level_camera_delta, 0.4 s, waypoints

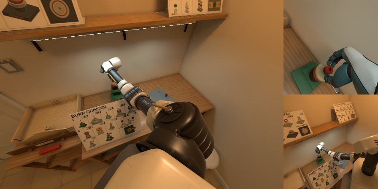R -261 549 666, 1 100 0, -66 1 75, 28, tips 15 25 124, 24 68 125, 7 68 126, -9 40 64, -22 40 58. Base. Head -55 49. Camera 772, 0 75 66, 100 0 0

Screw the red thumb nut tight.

R499500502500437501490t500505500i500495500m500494500r500500502l501499502 B500500500
